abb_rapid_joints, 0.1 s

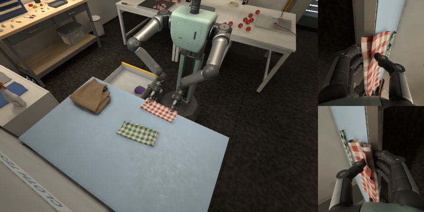R joints 83 15 -141 109 -25 -79 -17, 535 -96 803, 84 1 -54, -54 -2 -84, 13, tips 0 -18 146, 23 13 147, 0 13 148, -23 13 147. L joints 81 11 -144 107 -33 -86 -5, 531 107 801, 89 0 -46, 46 0 89, 9, tips 0 16 145, 23 -16 147, 0 -10 147, -23 -12 147. Torso joints 762. Base. Camera 1213 371 1824, -52 -30 -80, -50 87 0
T_ROB_R: MoveAbsJ [82.6,14.7,-140.9,109.0,-25.0,-79.4,-17.4], vmax, fine, tool0;
T_ROB_R: g_MoveTo 13.2;
T_ROB_R: Set_thumb [0.0,-18.4,145.7];
T_ROB_R: Set_index [23.0,12.7,146.6];
T_ROB_R: Set_middle [0.0,12.5,148.1];
T_ROB_R: Set_ring [-23.0,12.6,146.7];
T_ROB_L: MoveAbsJ [80.9,11.1,-143.6,107.2,-32.9,-85.8,-5.0], vmax, fine, tool0;
T_ROB_L: g_MoveTo 9.2;
T_ROB_L: Set_thumb [0.0,16.5,145.2];
T_ROB_L: Set_index [23.0,-16.1,147.1];
T_ROB_L: Set_middle [0.0,-10.4,147.0];
T_ROB_L: Set_ring [-23.0,-11.9,146.8];
Set_torso [761.9];
Set_base [0.0,0.0,0.0];

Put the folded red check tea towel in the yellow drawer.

T_ROB_R: MoveAbsJ [82.6,15.7,-139.5,109.2,-25.9,-78.2,-18.2], vmax, fine, tool0;
T_ROB_R: g_MoveTo 0.0;
T_ROB_R: Set_thumb [0.0,-16.4,144.7];
T_ROB_R: Set_index [23.0,7.7,146.6];
T_ROB_R: Set_middle [0.0,6.5,147.0];
T_ROB_R: Set_ring [-23.0,7.6,146.7];
T_ROB_L: MoveAbsJ [82.1,13.4,-140.9,108.8,-34.5,-81.8,-6.7], vmax, fine, tool0;
T_ROB_L: g_MoveTo 0.0;
T_ROB_L: Set_thumb [0.0,10.5,145.2];
T_ROB_L: Set_index [23.0,-10.1,147.1];
T_ROB_L: Set_middle [0.0,-4.4,147.0];
T_ROB_L: Set_ring [-23.0,-6.9,146.8];
Set_base [-0.1,-0.1,0.0];
